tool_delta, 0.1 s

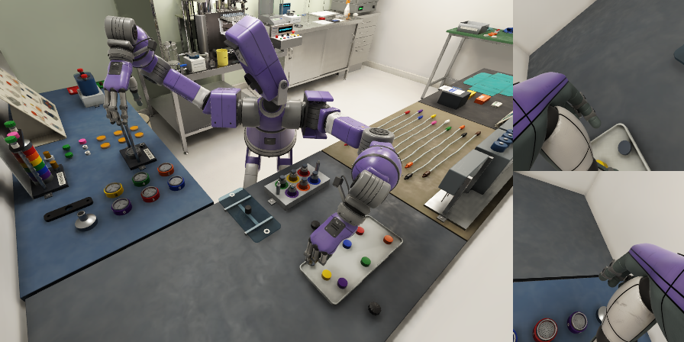R -370 365 710, 0 100 0, -7 0 -100, 96, tips 15 -12 123, 21 106 124, 4 106 125, -13 107 122. L 170 609 383, 0 100 0, 82 0 58, 37, tips 15 -9 124, 15 -77 125, 6 -44 74, -10 -40 66. Base. Camera 672, 1 64 77, 100 -1 0

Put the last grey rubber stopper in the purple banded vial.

R500500500 L500500501500500500486t500489500i500508500m500500500r500500499 B500500500
